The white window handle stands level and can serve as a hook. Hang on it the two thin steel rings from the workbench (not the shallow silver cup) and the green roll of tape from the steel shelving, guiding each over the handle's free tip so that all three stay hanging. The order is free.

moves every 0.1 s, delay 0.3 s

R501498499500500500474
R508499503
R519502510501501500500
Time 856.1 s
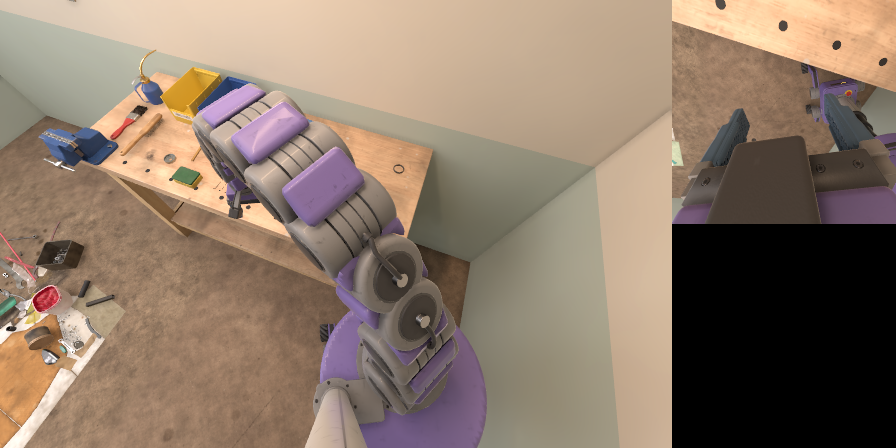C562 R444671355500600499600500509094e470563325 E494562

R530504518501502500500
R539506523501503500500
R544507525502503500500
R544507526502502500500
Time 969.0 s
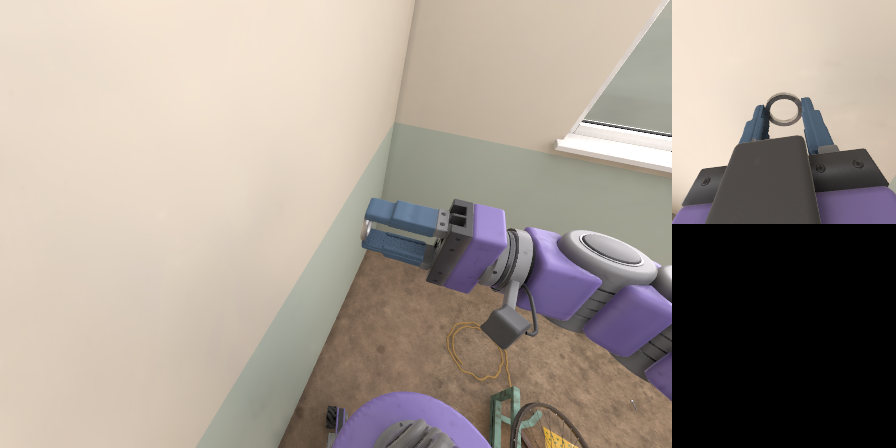C548 R510557307406500535500600501042e572543232 E505548

B571483488
B571483488
B572482488
B573481488
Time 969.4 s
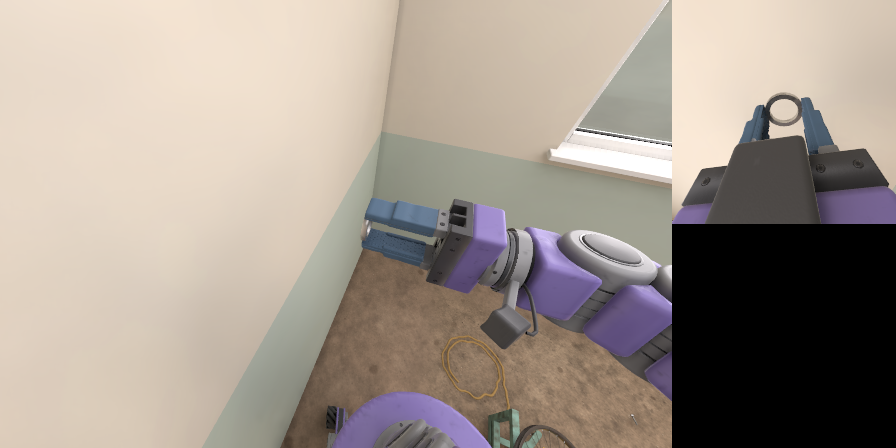C548 R510557307406500535500600501042e571543232 E505548

B574481488
B575482487
B574482487
B573482488
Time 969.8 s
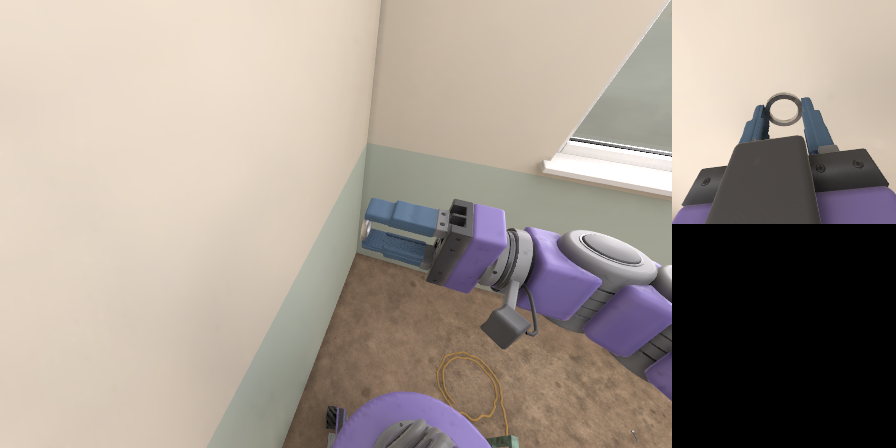C548 R510557307406500535500600501042e572543232 E505548

B573482488
B574481488
B572482488
B572482488
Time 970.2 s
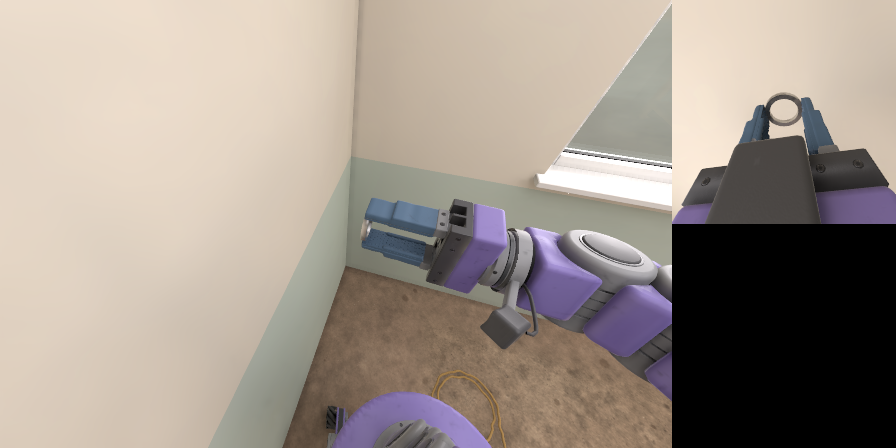C548 R510557307406500535500600501042e571543232 E505548

B570482488
B569483488
B568484489
B567484489
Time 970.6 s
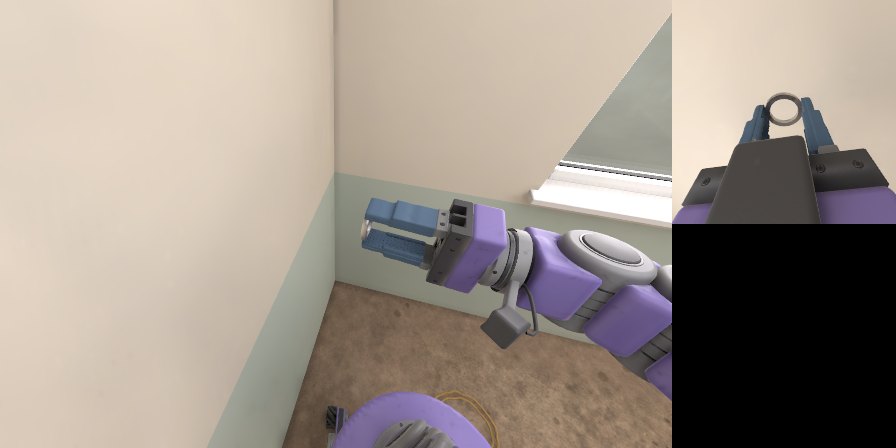C548 R510557307406500535500600501042e570543228 E505548

B565484489
B562484490
B561484490
B558485490
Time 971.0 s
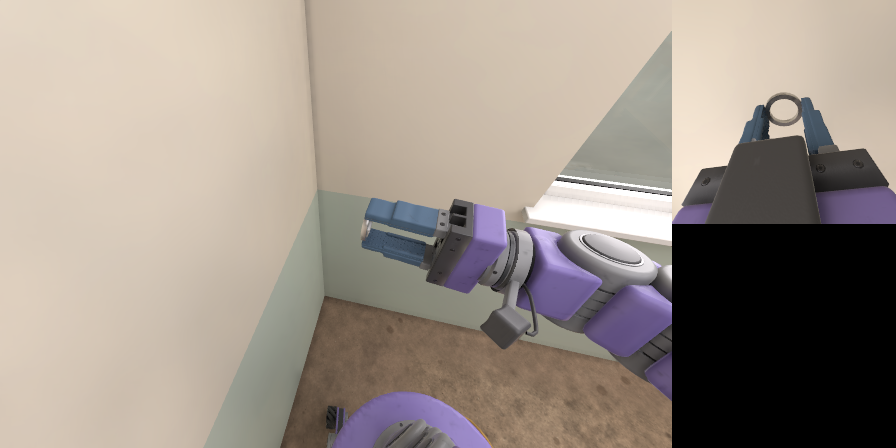C548 R510558307406500535500600501042e570543228 E505548

B555487490
B553488491
B550488492
B548488492
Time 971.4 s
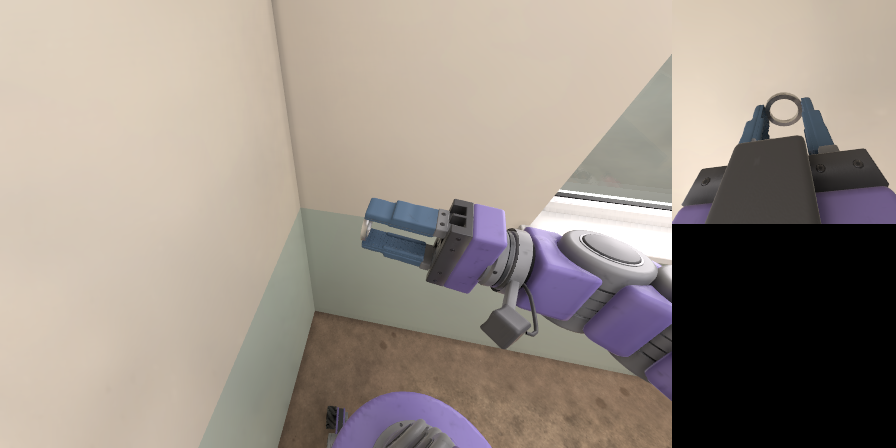C548 R510558307406500535500600501042e570543228 E505548

B545489493
B541490493
B538491493
B535491494
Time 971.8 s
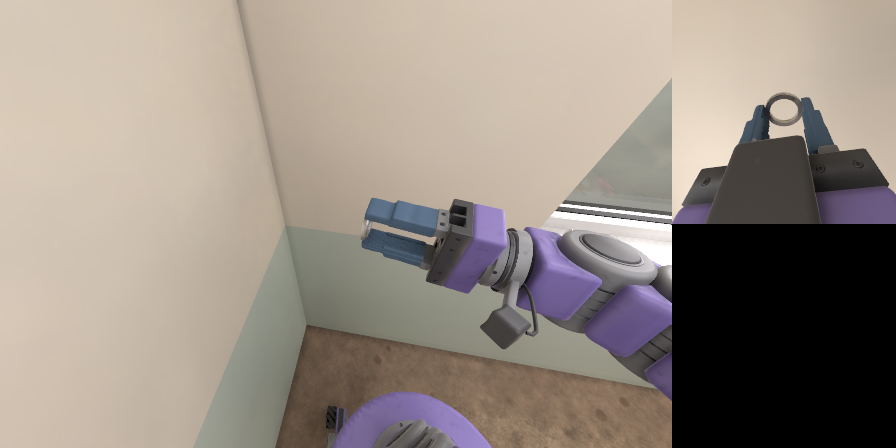C548 R510557307406500535500600501042e571543230 E505548

B532492495
B529493495
B525494496
B521495497
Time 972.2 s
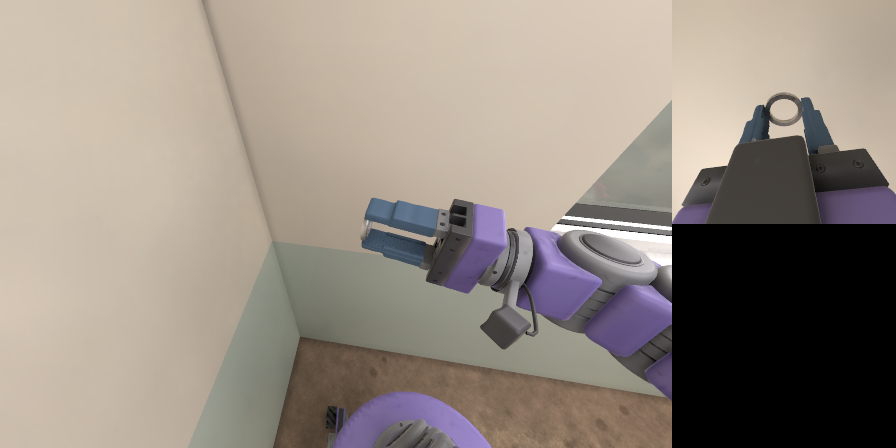C548 R510558307406500535500600501042e570543228 E505548

B517496497
B514497497
B510497498
B507498499
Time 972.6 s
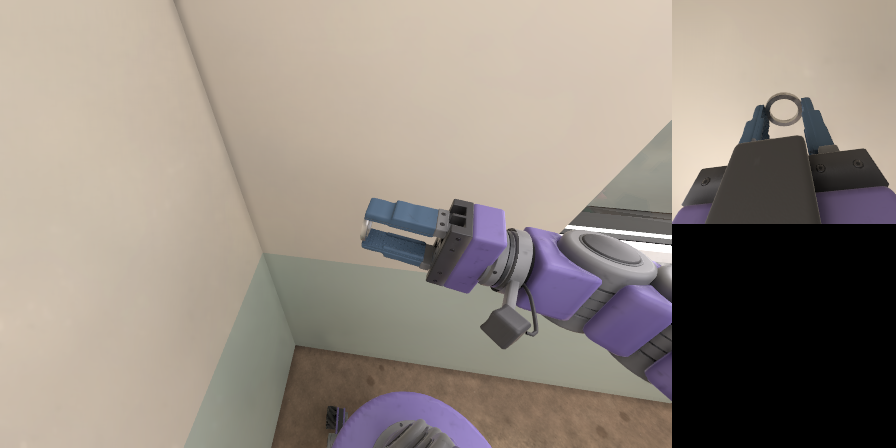C548 R510558307406500535500600501042e570543229 E505548

hold
B500497500
B500492500
B501485500
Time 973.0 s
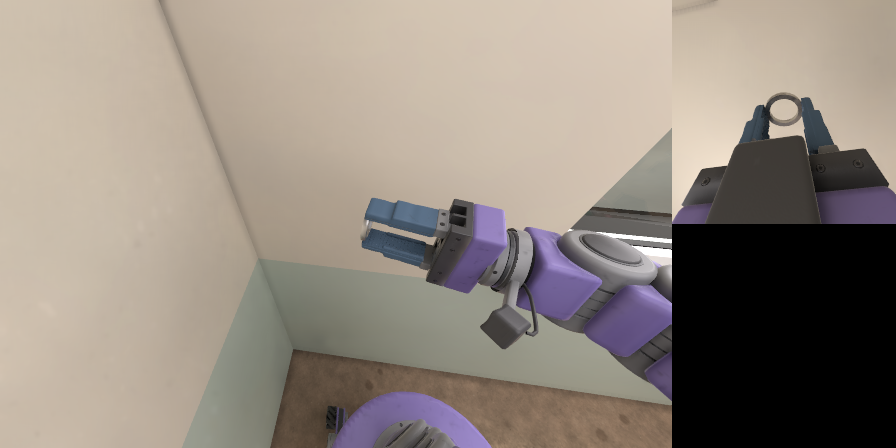C548 R510558307406500535500600501042e570543228 E505548

B501479499
B501472499
B502466499
B502461499
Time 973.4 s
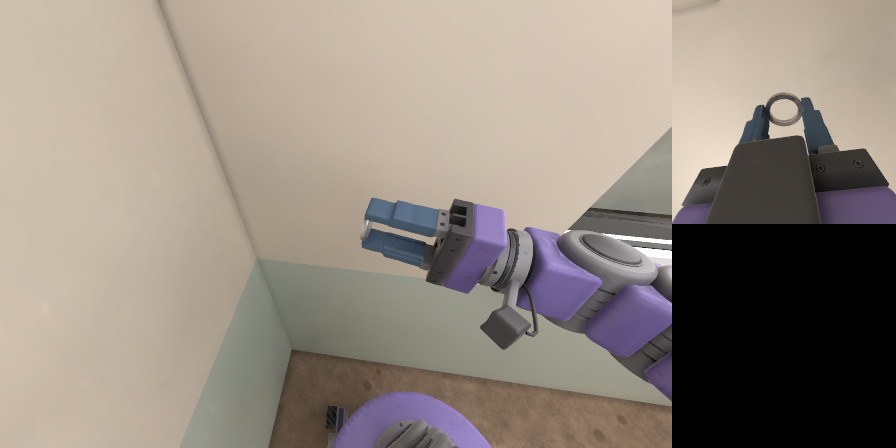C548 R510557306406500535501600501042e574543227 E505548

B502456499
B503451499
B503447498
B503442498
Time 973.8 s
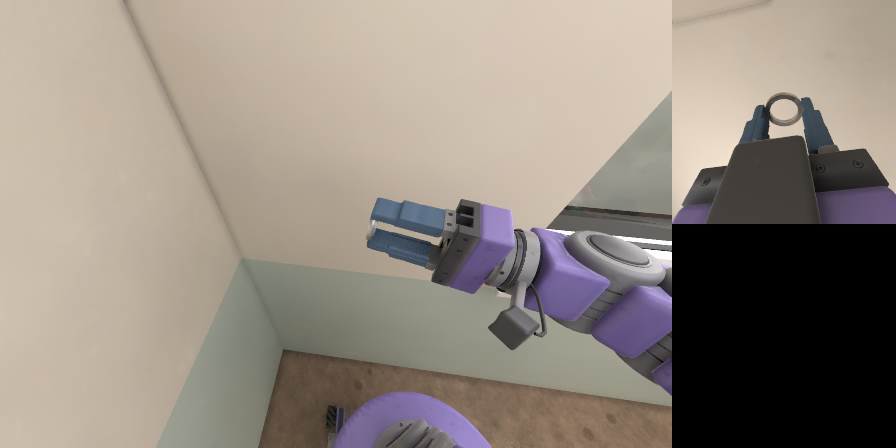C548 R512557306406500535500600501042e575543228 E505548

B503438498
B504435498
B504432498
B504430498
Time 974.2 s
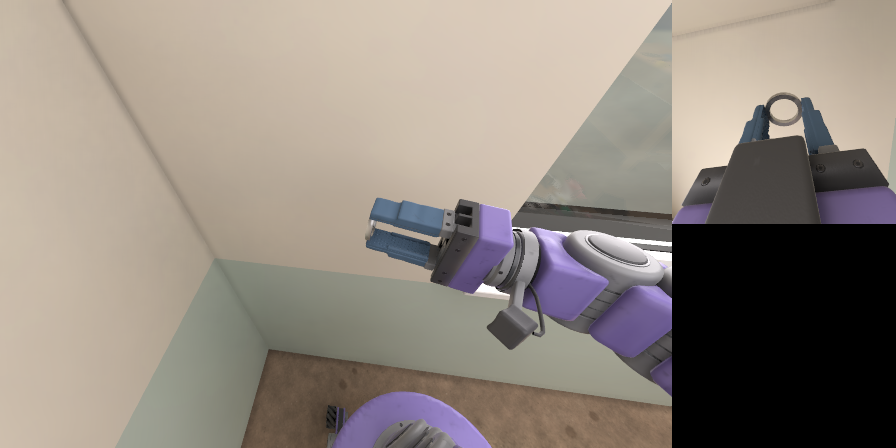C548 R511557306406500535500600501042e576543228 E505548

B504428498
B504428498
B503427498
B503427498
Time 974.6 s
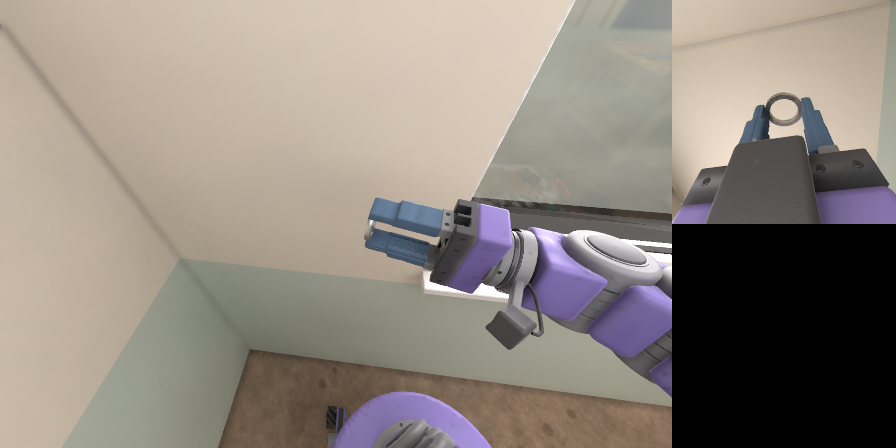C548 R511557307406500535500600501042e575543228 E505548

B504427498
B504428497
B504431497
B504433498
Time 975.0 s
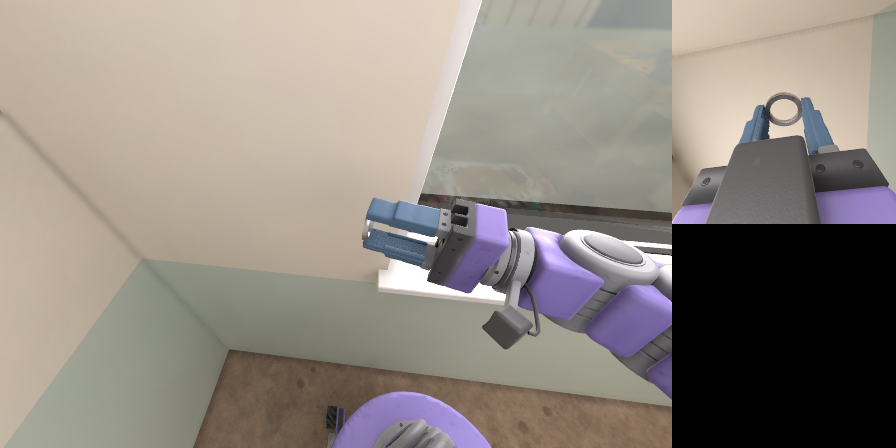C548 R510557307406500535500600501042e575543228 E505548

B503436499
B503440498
B503444498
B503448498
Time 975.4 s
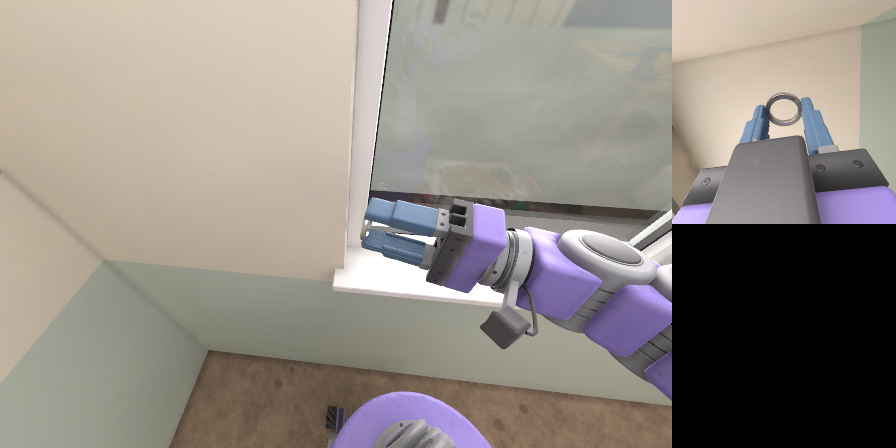C548 R510557307406500535500600501042e573543228 E505548

B503452499
B502457499
B502463499
B502469499
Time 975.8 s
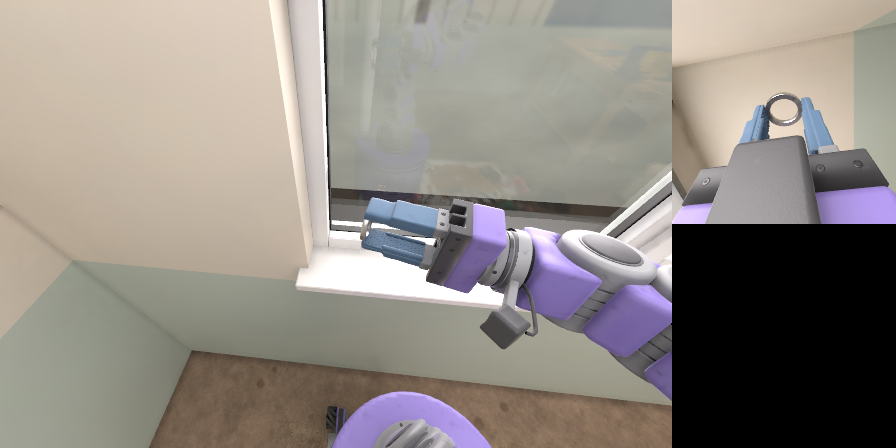C548 R509558307406500535500600501042e569543228 E505548

B501475499
B501482499
B501488500
B500494500
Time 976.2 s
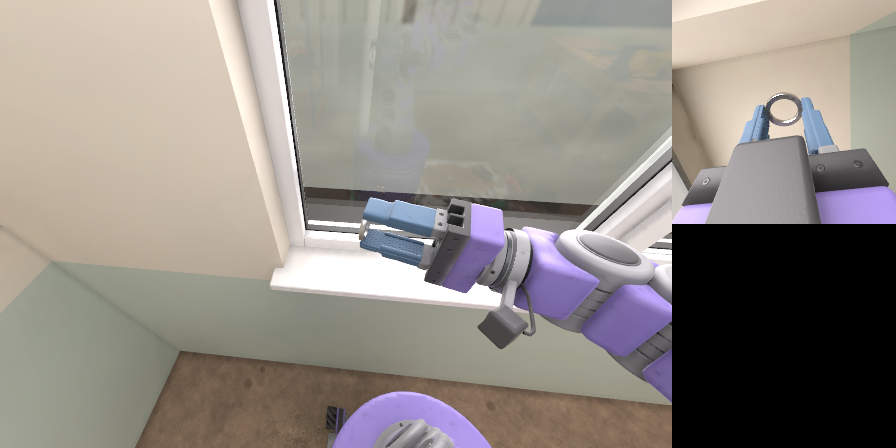C548 R509558307406500535500600501042e569543228 E505548

hold
hold
hold
hold
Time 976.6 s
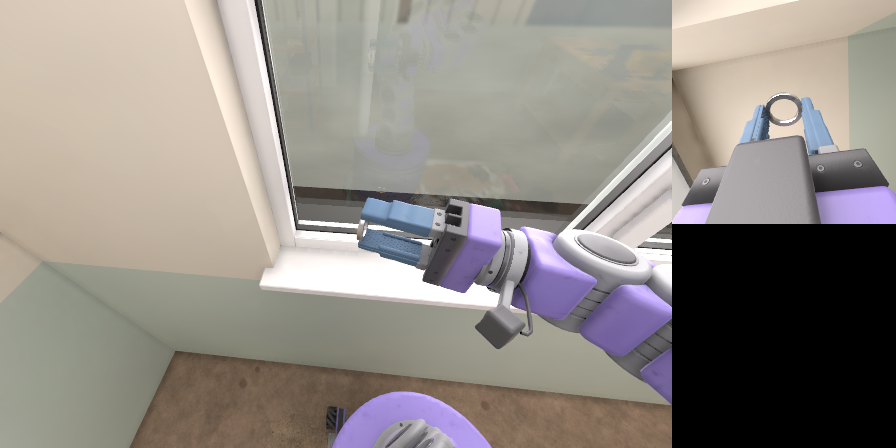C548 R508558307406500535500600501042e567543228 E505548

hold
B501499500
B505493500
B511483499
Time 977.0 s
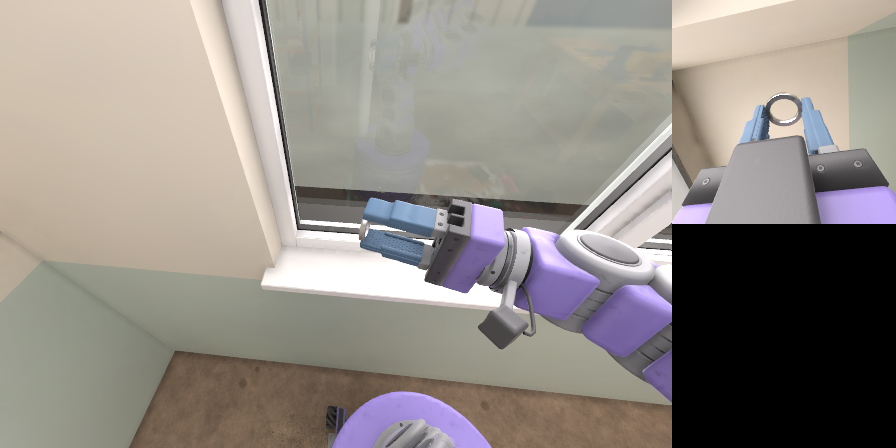C548 R509558307406500535500600501042e570543228 E505548

B519471499
B525461499
B530454499
B533450498
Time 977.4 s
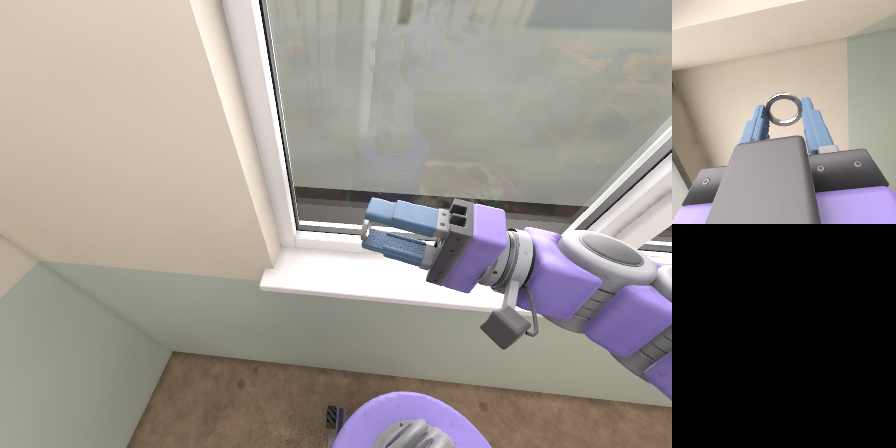C548 R510557307406500535501600501042e573543228 E505548

B534449498
B534449498
B532453498
B529458499
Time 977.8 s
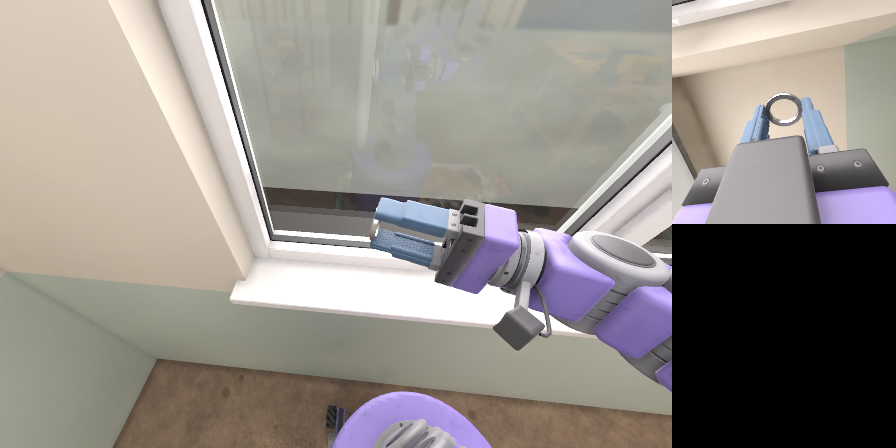C548 R512557306406500535500600501042e575543230 E505548

B524465499
B517474499
B510485500
B503493500
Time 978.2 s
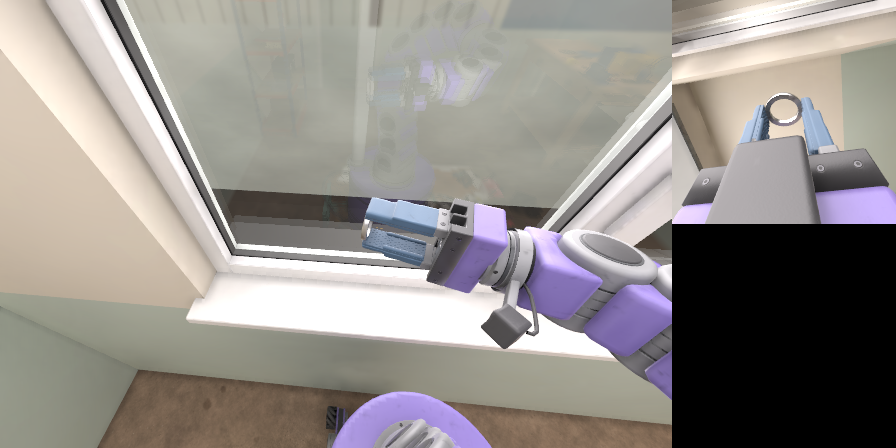C548 R509558307406500535500600501042e569543228 E505548

B500493500
R495499498 B499485500
B500475500
B500466499
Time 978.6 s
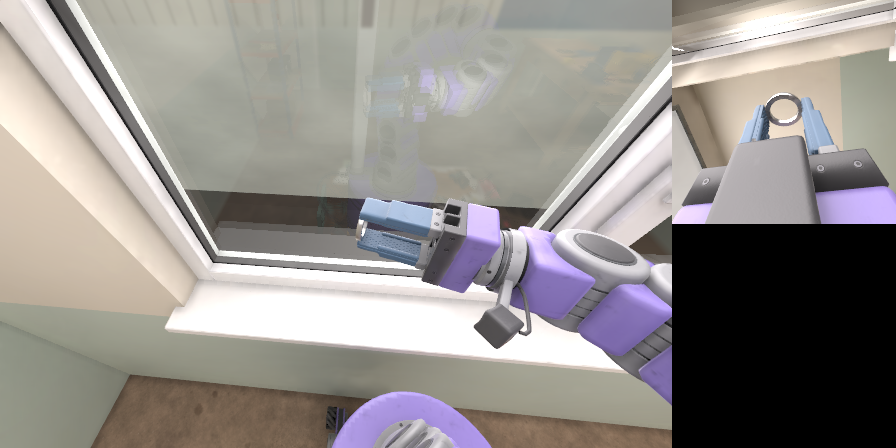C548 R508558307406500534500600501042e566543228 E505548

B500457499
B500450500
B500445500
B500441499
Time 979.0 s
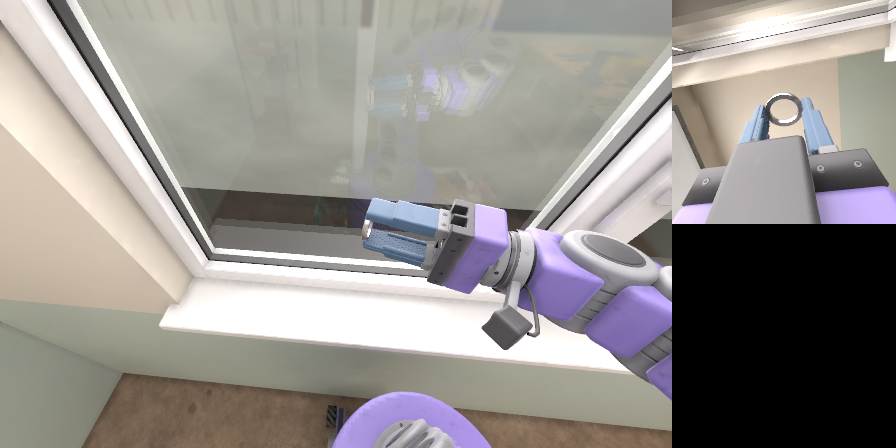C548 R512557306406500535501600501042e577543227 E505548

B500437499
B500435500
B500432500
B500430499
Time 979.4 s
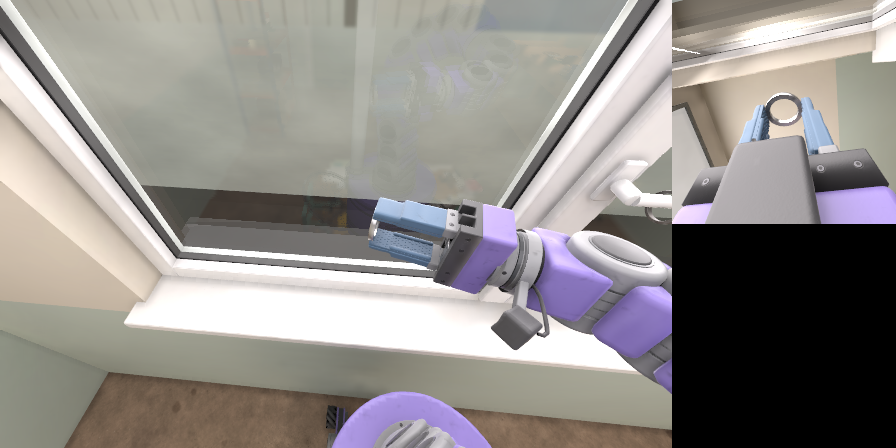C548 R512557306406500535500600501042e576543228 E505548

B500430499
B500432499
B500435499
B500439500
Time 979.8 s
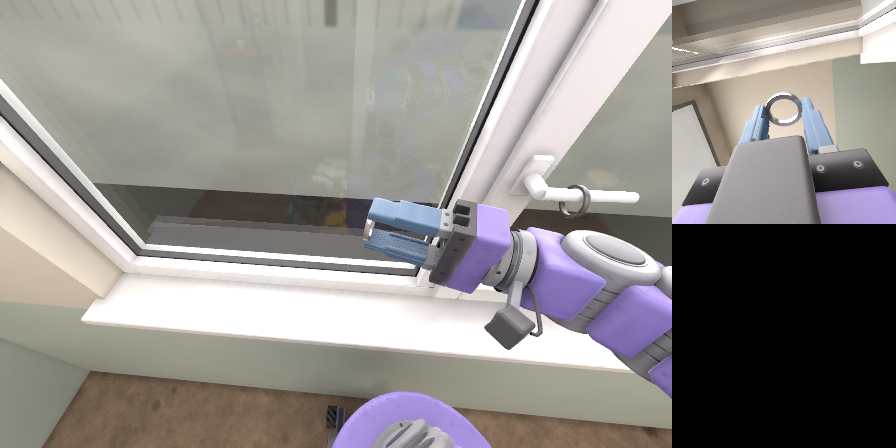C548 R511557306406500535500600501042e571543228 E505548

B500444500
B500451499
B500458499
B500466500
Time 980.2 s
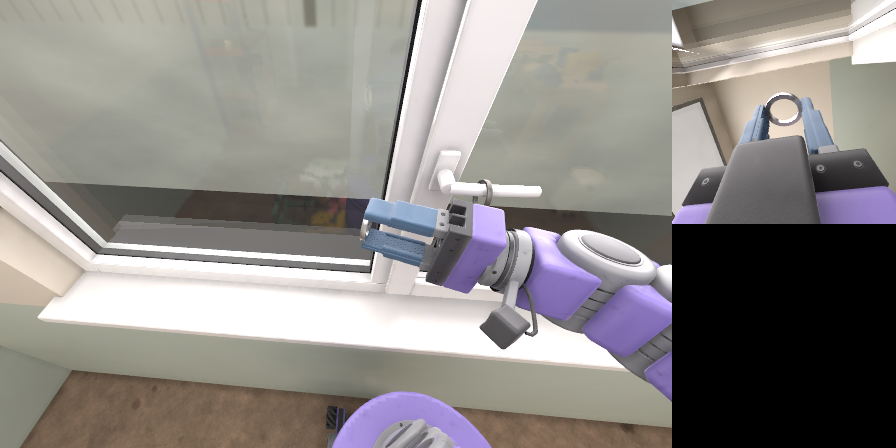C548 R509557307406500535500600501042e572543228 E505548

B500473500
B500482500
B500491500
hold
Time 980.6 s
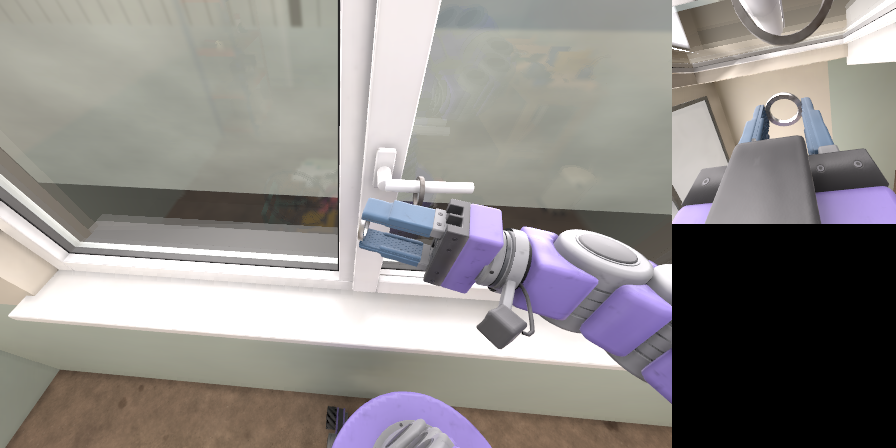C548 R508558307406500535500600501042e567543228 E505548

hold
hold
hold
hold
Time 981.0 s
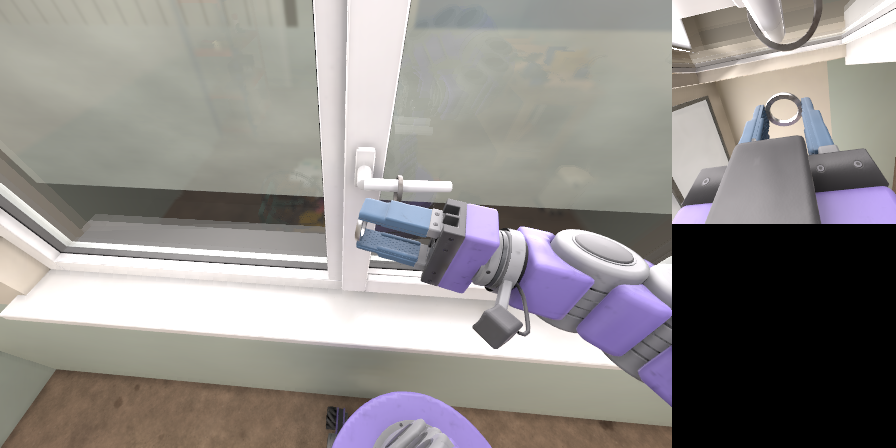C548 R508558307406500535500600501042e567543228 E505548

hold
hold
hold
R511499499
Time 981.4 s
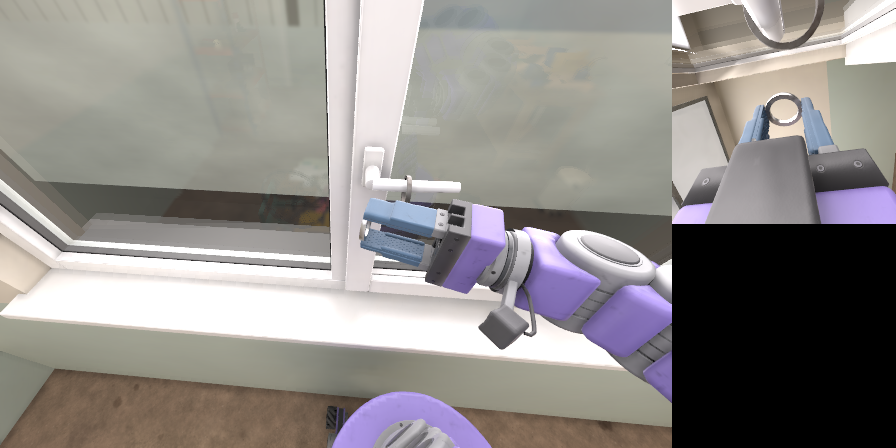C548 R510557307406500535500600501042e570543228 E505548

R523500498500499500500
R535500497
R541500497500499500500
R542500496500498500500
